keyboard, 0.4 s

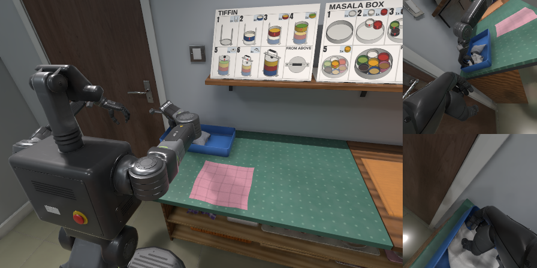R -210 694 1102, -1 100 -5, 17 5 98, 29, tips 15 25 124, 21 69 125, 4 69 126, -12 69 122, -27 72 109. L -494 575 1047, 10 100 2, -98 10 -20, 32, tips 15 -24 125, 21 -70 126, 4 -71 125, -12 -71 121, -27 -73 110. Base. Camera 1509, -4 55 83, 100 7 0

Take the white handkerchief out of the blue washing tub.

R> f13 k1
